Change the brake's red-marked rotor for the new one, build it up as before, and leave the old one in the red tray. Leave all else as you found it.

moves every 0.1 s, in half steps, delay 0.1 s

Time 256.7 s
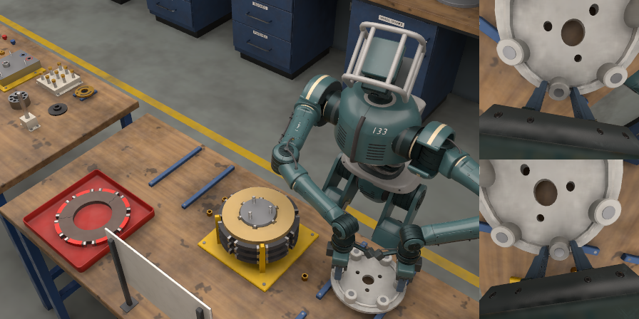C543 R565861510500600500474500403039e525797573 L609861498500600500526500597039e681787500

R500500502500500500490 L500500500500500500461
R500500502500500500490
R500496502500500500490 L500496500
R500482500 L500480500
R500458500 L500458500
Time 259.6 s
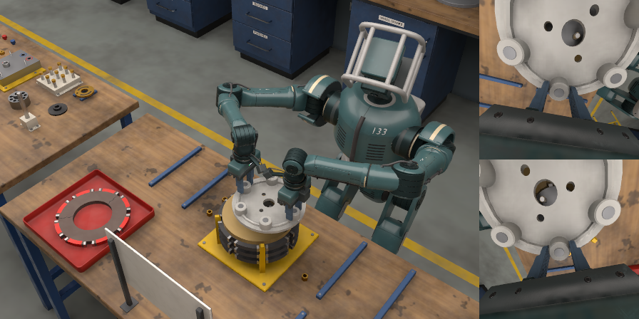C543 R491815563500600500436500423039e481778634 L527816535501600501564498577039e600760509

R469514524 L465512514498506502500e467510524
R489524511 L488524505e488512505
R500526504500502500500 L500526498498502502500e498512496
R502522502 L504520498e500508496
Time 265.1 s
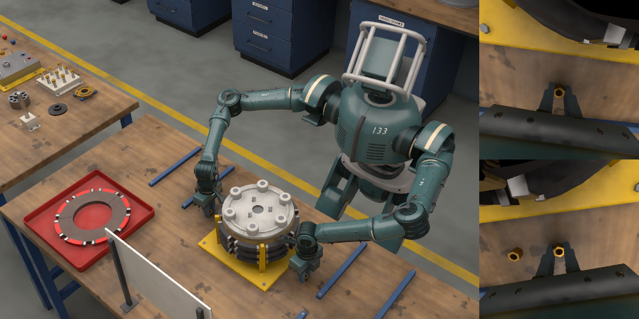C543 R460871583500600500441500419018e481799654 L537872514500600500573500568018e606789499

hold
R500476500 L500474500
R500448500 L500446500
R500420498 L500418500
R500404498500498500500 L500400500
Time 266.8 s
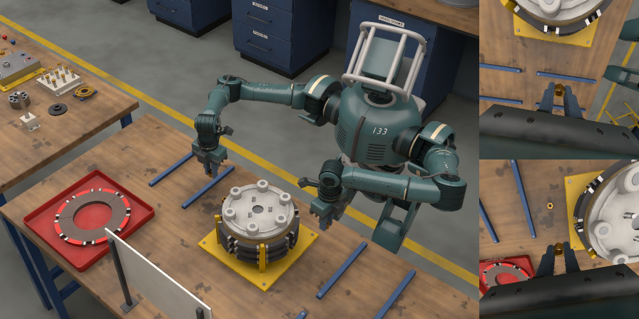C543 R466818580500600500586500449018e480782652 L552817522500600500573500569018e623761498

R533500482500392498500 L500500500
R533500482500392498500
R535500480500392500500
R535500480500394500500
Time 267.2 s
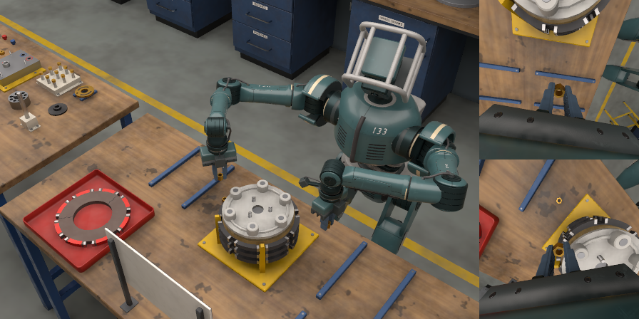C543 R474818575500600500592500538018e480783648 L553817522500600500573500569018e624761497

R533500482500394498500e499498486
R533498480500392498500e499496486
R533498480498392498500e501494480
R533500480500392500500
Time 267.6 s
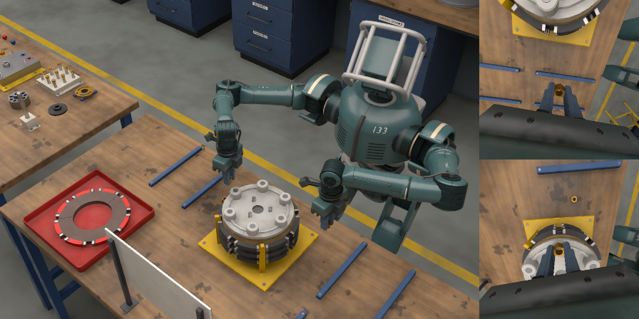C543 R482818571500600500535500594018e480782644 L553817522500600500573500569018e624761497

R533498482500392500500
R535498482500392498500
R535500482500392498500
R533500480500394500500
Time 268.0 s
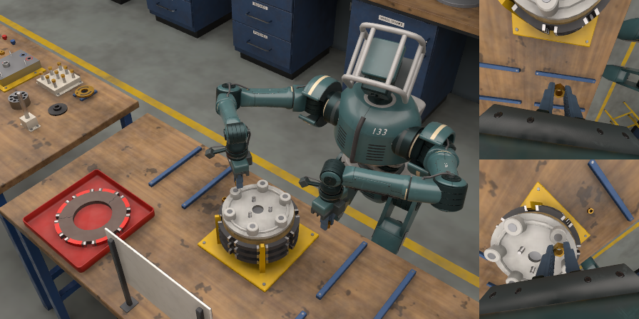C543 R489818567500600500455500589018e480783639 L553817522500600500573500569018e624761498

R533500480498394500500e503482480
R533500482500392500500e503478484
R531498482500396500500e503492478
R529504482500406498500e503502476
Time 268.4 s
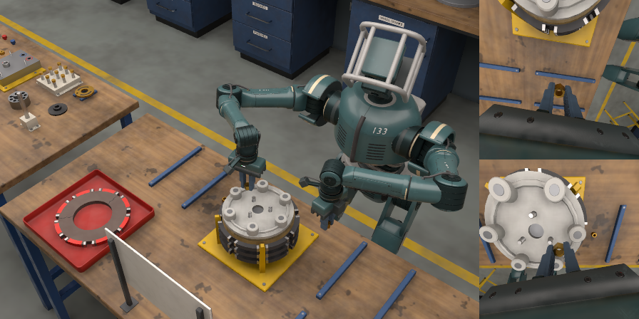C543 R496818564500600500408500539018e480781636 L553817522500600500573500569018e624761497

R521518489500434498500
R512532495500462500500
R504524498500482500500
hold
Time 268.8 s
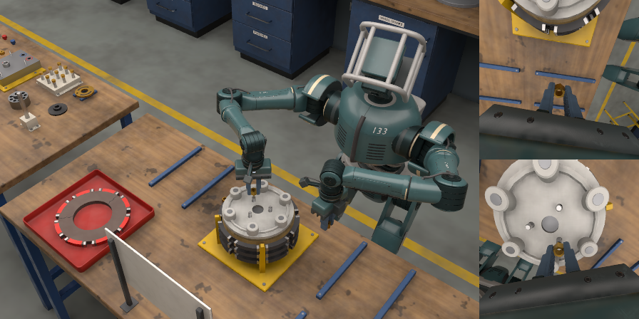C543 R500823561500600500400500495018e481783632 L553817522500600500573500569018e624761497

hold
hold
hold
R500512500
R500526500
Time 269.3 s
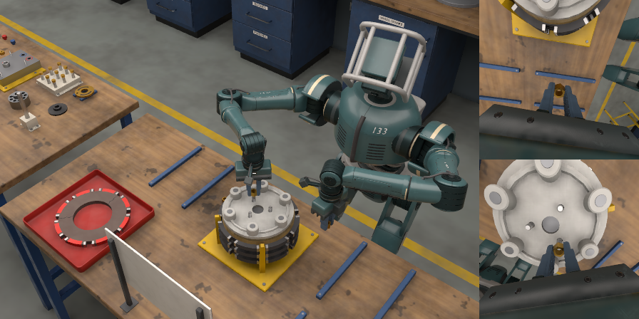C543 R500823561500600500400500495018e480783632 L553817522500600500573500569018e624761497

R500532502
R500526502
R500516500
hold
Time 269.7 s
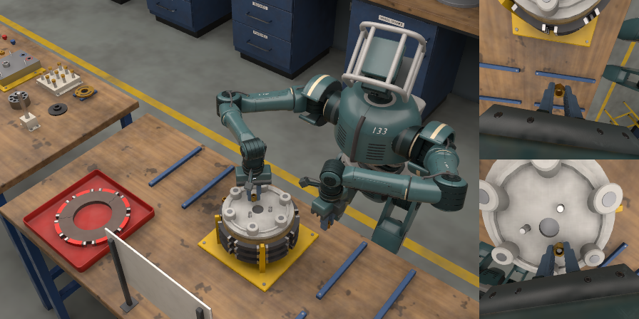C543 R500829561500600500400500495018e480786633 L553817522500600500573500569018e624761497

R500504500500500500500
hold
R500504500500508500500
R500504500500550500500
R500504500500594500500
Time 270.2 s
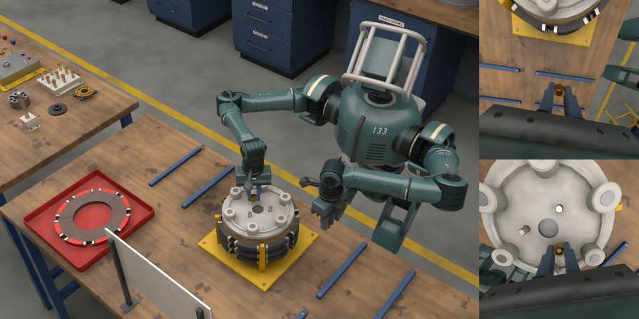C543 R500829561500600500401500511018e480786633 L553817522500600500573500569018e624761497

R500504500500614500500
R500504500500618500500
R500504500500620500500e500494502
R500504500500620500500
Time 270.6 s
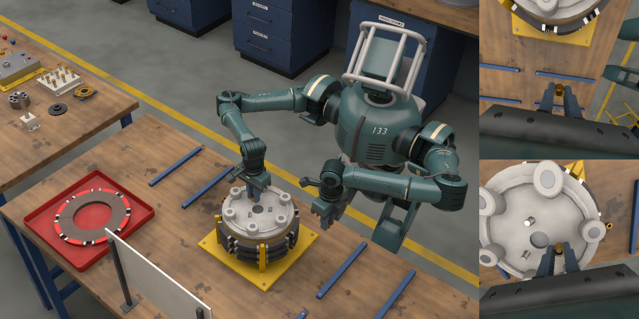C543 R500829561500600500445501583018e480785633 L553817522500600500573500569018e624761497

R500504500502620500500
R500504500502620500500
R500504500500618500500e500494502
R500504500502620500500
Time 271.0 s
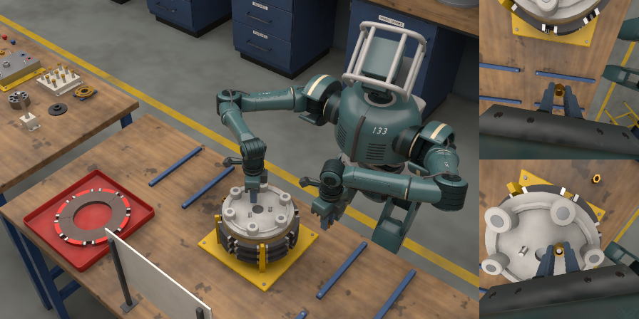C543 R500829561500600500520500598018e480785633 L553817522500600500573500569018e624761497

R500504500502620500500
R500504500500620500500
R500504500502620500500e500494502
R500504500502620500500
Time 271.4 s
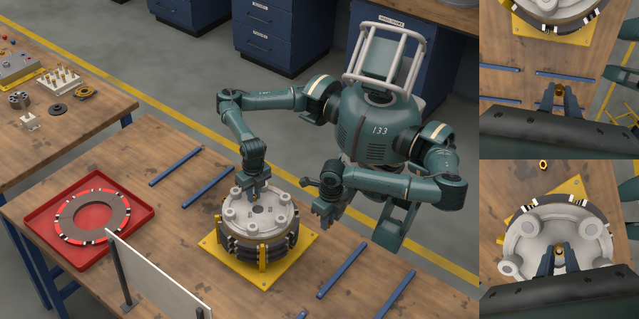C543 R500829561500600499589500546018e480784634 L553817522500600500573500569018e624761497

R500504500502620500500
R500504500502618500500
R500504500502618500500e500492502
R500504500502620500500
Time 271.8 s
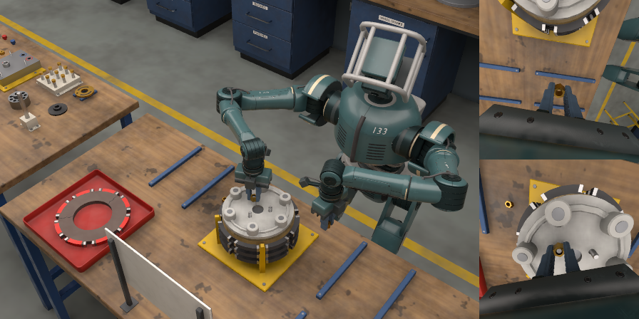C543 R500829561500600500591500460018e480783634 L553817522500600500573500569018e624761497

R500504500502620500500
R500504500500620500500
R500504500500620500500e502490498
R500504500502620500500
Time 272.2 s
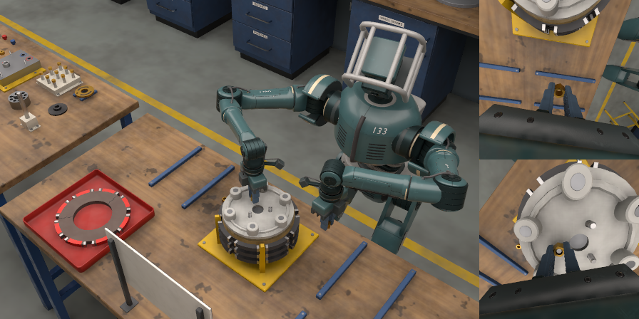C543 R500829561500600500514500401018e480781634 L553817522500600500573500569018e624761497

R500502500500620500500
R500504500500610500511
R500502500500568500500
R500502500500526500500
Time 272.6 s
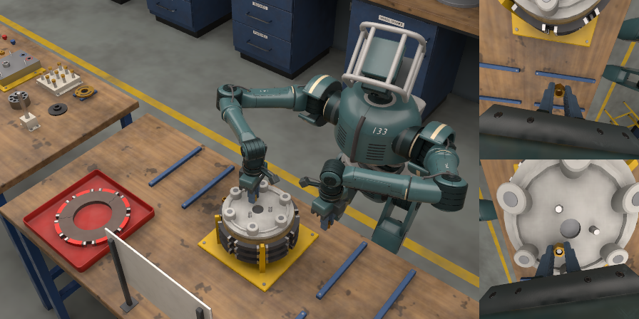C543 R500829561500600500444500417029e481780634 L553817522500600500573500569018e624761497

hold
R500500500500492500500
R500500500500450500500
R500500500500404498500
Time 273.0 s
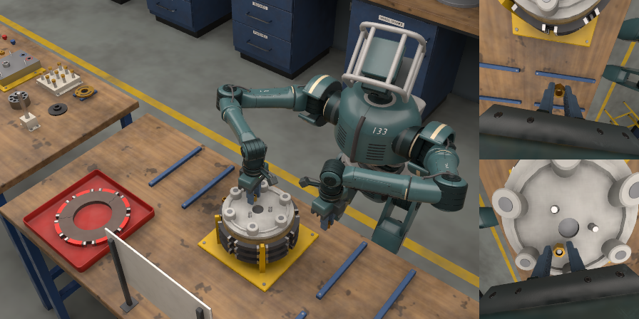C543 R500829561500600500455500410029e481780634 L553817522500600500573500569018e624761497

R500500500500386498500e500500500
R500500500500382500500
R500500500500382500500
R500500500500382500500
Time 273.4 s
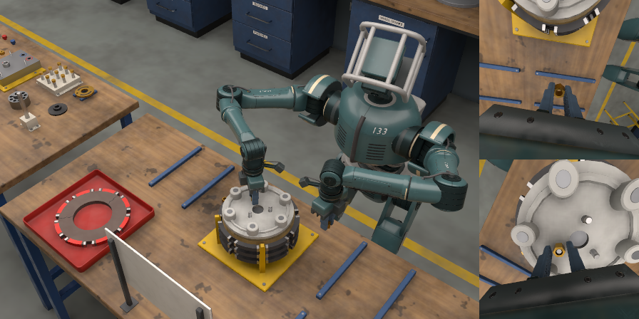C543 R500829561500600500531500405029e480781634 L553817522500600500573500569018e624761497

R500500500500382500500
R500500500500382500500
R500500500500382500500
R500500500498382500500e500498502
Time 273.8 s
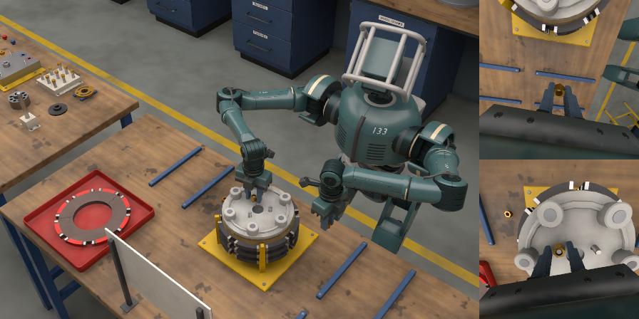C543 R500829561500600500597500475029e480783633 L553817522500600500573500569018e624761497

R500500500500382500500
R500500500500382500500
R500500500500382498500
R500500500500382498500
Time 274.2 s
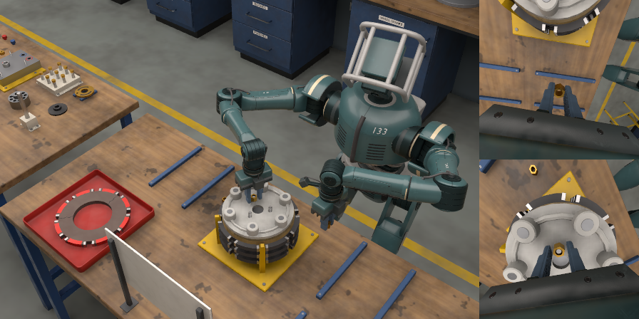C543 R500829561500600500580500560029e480784634 L553817522500600500573500569018e624761497

R500500500500382500500
R500500500500382500500
R500500500500382500500e500500500
R500500500500382500500
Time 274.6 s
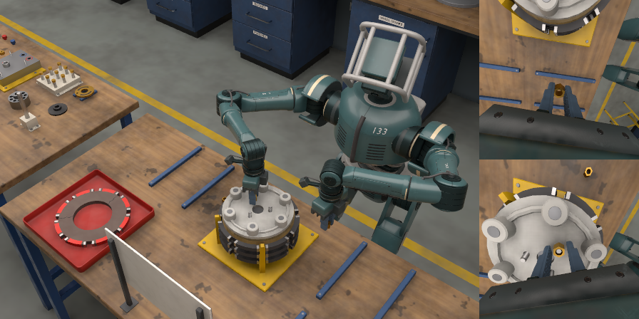C543 R500829561500600500514500599029e480785633 L553817522500600500573500569018e624761497

R500500500500382500500
R500502500500382500500
R500500500500382500500
R500500500500382500500e500498500
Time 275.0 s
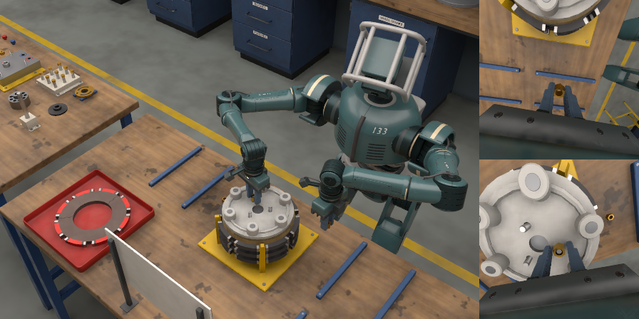C543 R500829561500600500424500565029e480786633 L553817522500600500573500569018e624761497

R500500500500382500500
R500500500500390500471
R500500500502432500500
R500500500502476500500
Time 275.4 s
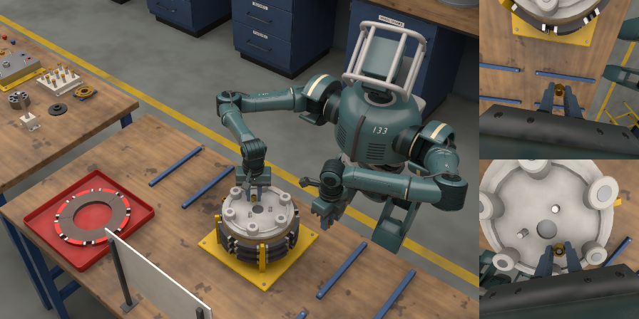C543 R500829561500600500400500497019e480786633 L553817522500600500573500569018e624760497

hold
hold
hold
R500500500500550500500
R500500500500600500500
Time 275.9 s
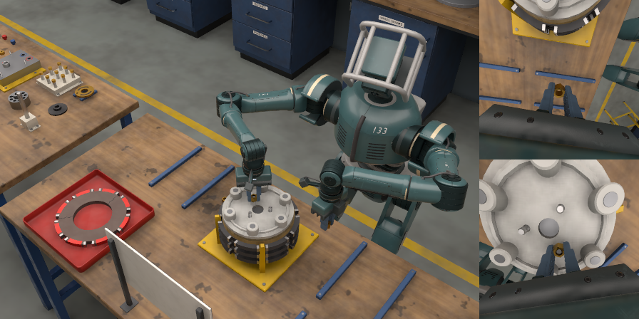C543 R500829561500600500400500500018e480786633 L553817522500600500573500569018e624760497

R500500500500616500500
R500500500500618500500e500494502
R500500500500618500500
R500500500500618500500
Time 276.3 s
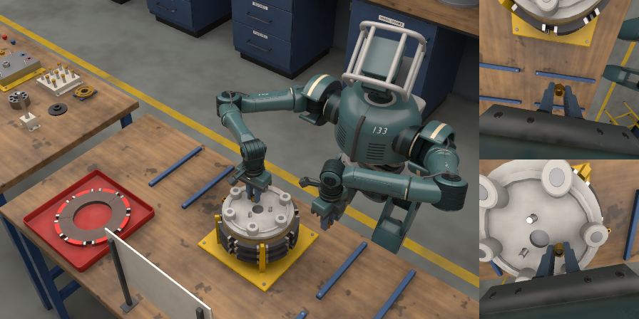C543 R500829561500600500428500569018e480786633 L553817522500600500573500569018e624761497

R500500500500618500500
R500500500500618502500e500492502
R500500500500618502500
R500500500500618500500
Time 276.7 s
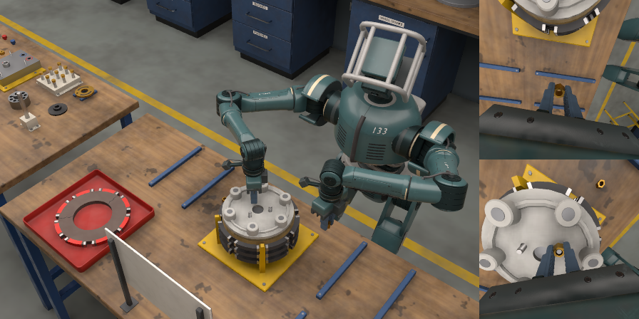C543 R500830561500600500520500598018e480785634 L553817522500600500573500569018e624761497

R500500500500618500500
R500500500502620500500e500490502
R500500500502618500500
R500500500502618500500
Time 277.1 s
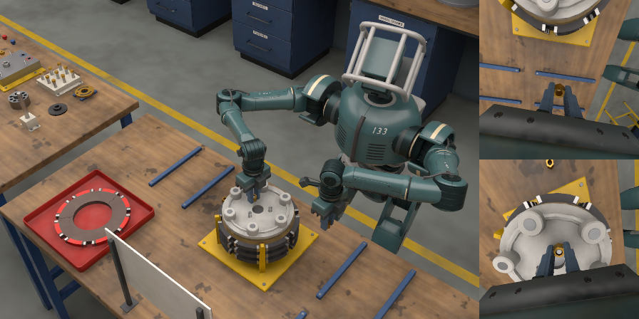C543 R500830561500600500584500555018e480784634 L553817522500600500573500569018e624761497

R500500500502618500500
R500500500502618500500
R500500500502618500500e500490502
R500498500502618500500
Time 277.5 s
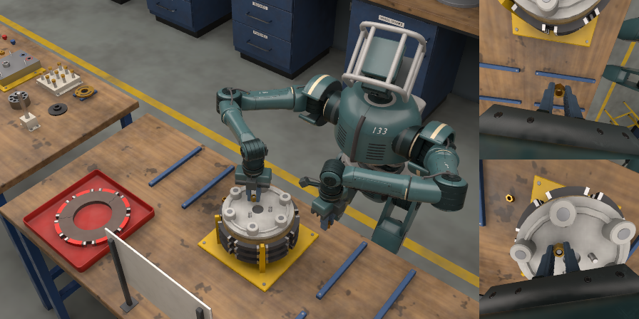C543 R500830561500600499591500459018e480782634 L553817522500600500573500569018e624761497

R500498500502618500500
R500498500502618500500
R500498500500618500500
R500498500500618500500e502490498
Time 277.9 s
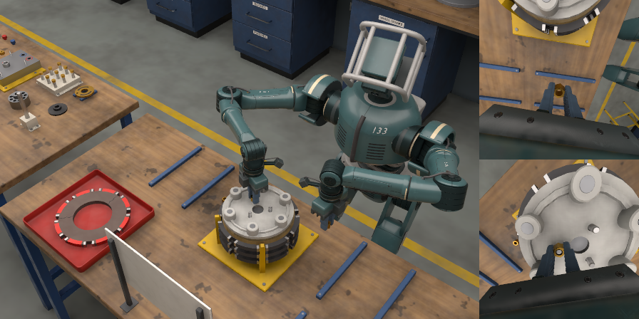C543 R500830561500600500525500403018e480782634 L553817522500600500573500569018e624761497

R500498500502620500500
R500498500500610500511
R500498500500568500500
R500500500502524500500
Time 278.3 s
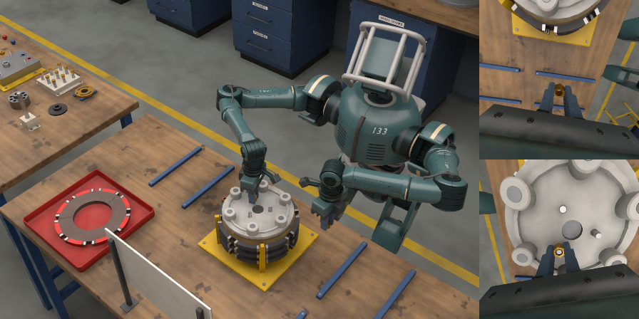C543 R500830561500600499451499413022e481780634 L553817522500600500573500569018e624761497

hold
R500500500500492500500
R500500502500450498500
R500500502500406498500
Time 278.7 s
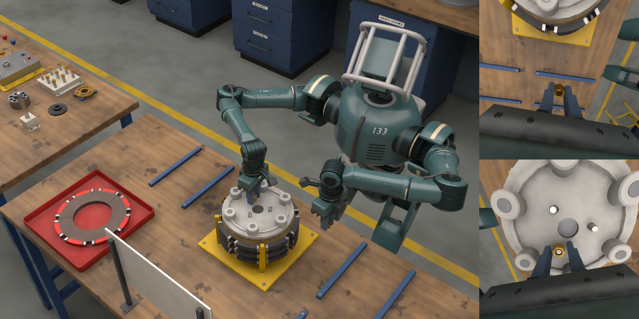C543 R500829561500600500448500414029e481781634 L553817522500600500573500569018e624761497

R500502500500386500500e500500500
R500500500500382500500
R502498500500382500500
R500500500500382500500
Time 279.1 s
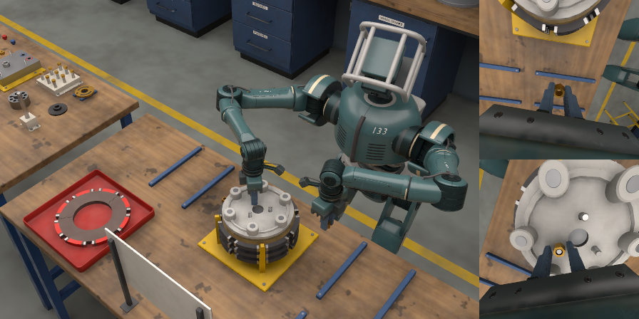C543 R500829561500600500530500405029e480781634 L553817522500600500573500569018e624761497

R500502500500382500500
R500500500500382500500
R500500500500382500500
R500500500500382498500e500500500
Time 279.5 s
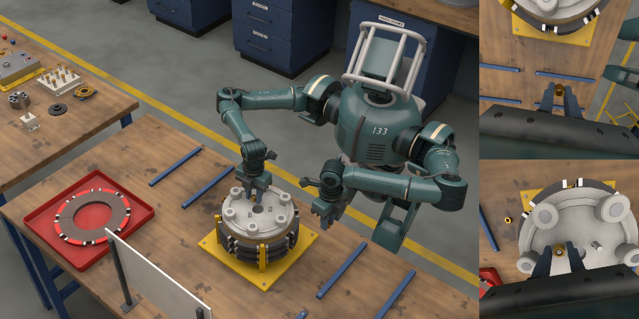C543 R500829561500600500593500464029e480783634 L553817522500600500573500569018e624761497

R500500500500382498500
R500500500498382500500
R500500500500382500500
R500500500500382500500
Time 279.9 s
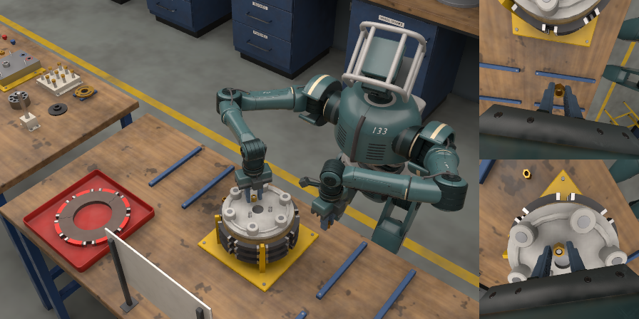C543 R500830561500600500592500540029e480784634 L553817522500600500573500569018e624761497

R500500500500382500500
R500500500500382500500e500502500
R500500500500382500500
R500500500500380500500
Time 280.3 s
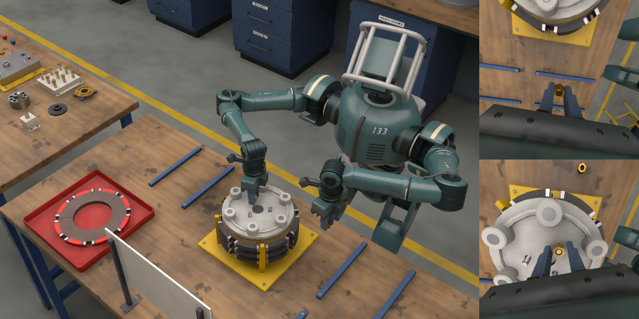C543 R500830561500600500515500599029e480785633 L553817522500600500573500569018e624761497

R500500500500382500500
R500500500500382500500e500500500
R500500500502382500500
R500500500502382500500
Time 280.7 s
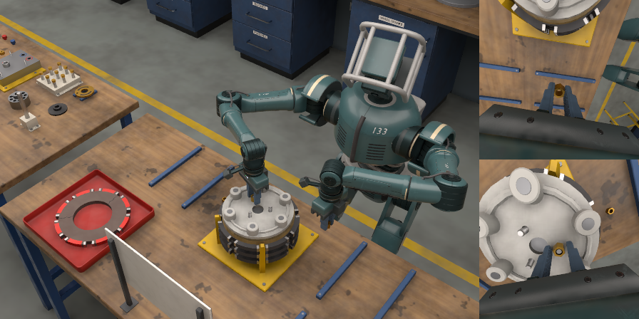C543 R500830561500600500432500573029e480786633 L553817522500600500573500569018e624761497

R500500500500382498500
R500500500500390498471
R500500500500432500500
R500500500500476500500
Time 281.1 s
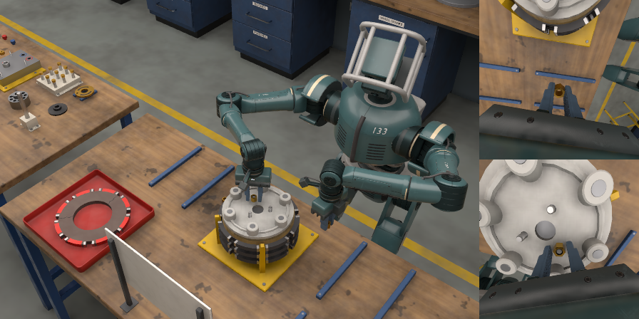C543 R500830561500600500400500500021e480787633 L553817522500600500573500569018e624761497

R500500500500496500500
hold
hold
R500500500500550500500e500492502
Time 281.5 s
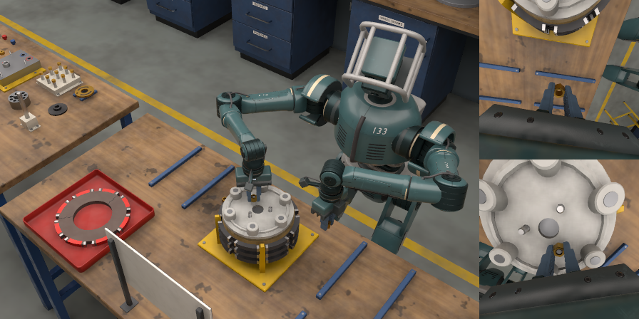C543 R500830561500600500400500495018e480787633 L553817522500600500573500569018e624761497

R500500500500600500500
R500500500500616500500
R500500500500618500500
R500500500500618500500
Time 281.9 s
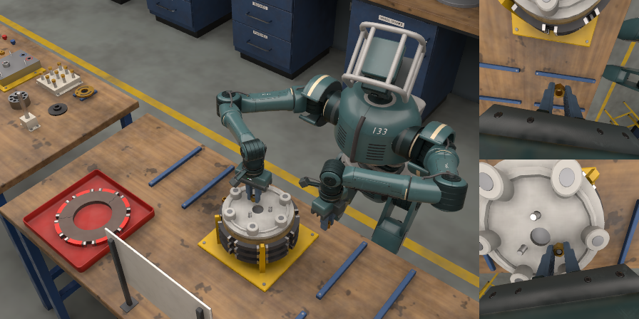C543 R500830561500600500428500569018e480786633 L553817522500600500573500569018e624761497

R500500500500618502500e500490502
R500500500500618502500
R500500500500618500500
R500500500500618500500
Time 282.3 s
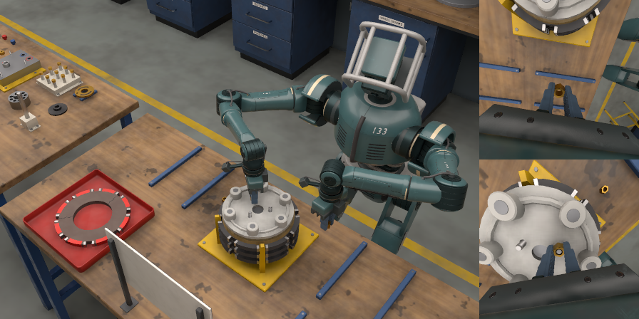C543 R500830561500600500509500600018e480785634 L553817522500600500573500569018e624761497

R500500500500618500500
R500500500502618500500e500490502
R500500500502618500500
R500500500500620500500
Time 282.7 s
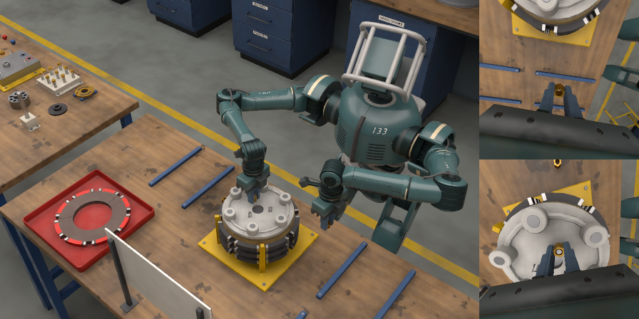C543 R500830561500600500583500555018e480784634 L553817522500600500573500569018e624761497

R500500500502620500500
R500500500502618500500
R500500500500618500500
R500500500500618500500e500492502
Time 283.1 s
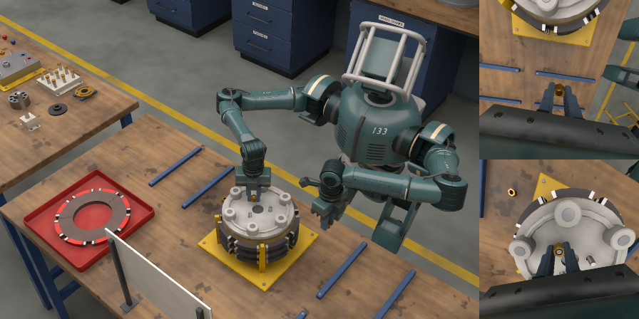C543 R500830561500600500595500469018e480783634 L553817522500600500573500569018e624761497

R500500500502618500500
R500500500502618500500
R500500500500618500500
R500500500500618500500e502490498
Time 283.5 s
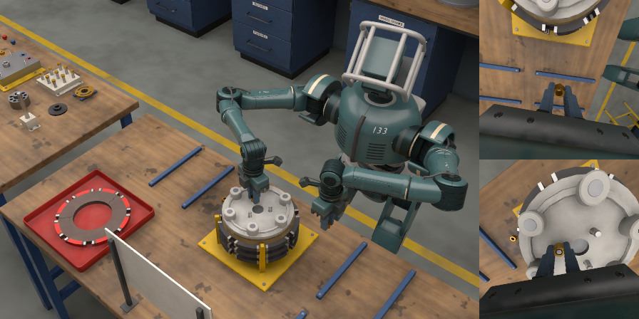C543 R500830561500600500535500406018e480782634 L553817522500600500573500569018e624760497

R500500500502618500500
R500498500500618500500
R500498500500610500511
R500498500502568500500
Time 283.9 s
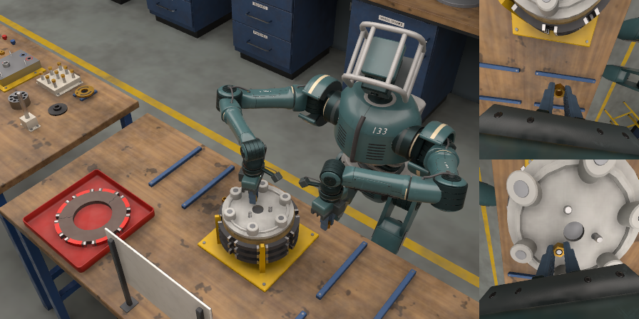C543 R500830561500600499451500413023e480781634 L553817522500600500573500569018e624761497

R500500500502524500500
R500502500500504500500
R500500500500492500500
R500500500500450500500
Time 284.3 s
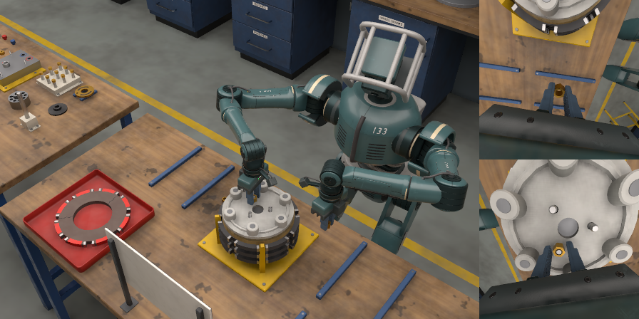C543 R500830561500600500443500418029e481781634 L553817522500600500573500569018e624761497

R500500500500406500500e500502500
R500500500500386500500
R500500500500382500500
R500500500500382500500
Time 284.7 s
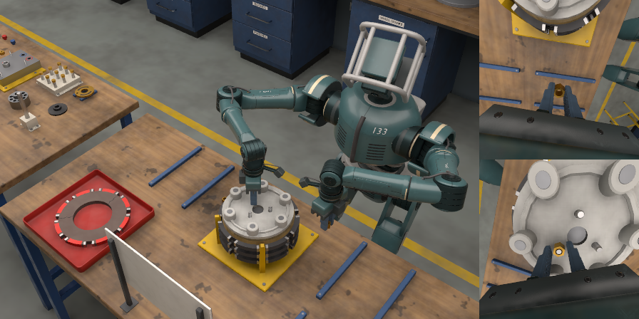C543 R500830561500600500519500402029e480782634 L553817522500600500573500569018e624761497

R500500500500382498500e500500500
R500500500500382498500
R500500500500382500500
R500500502500382500500
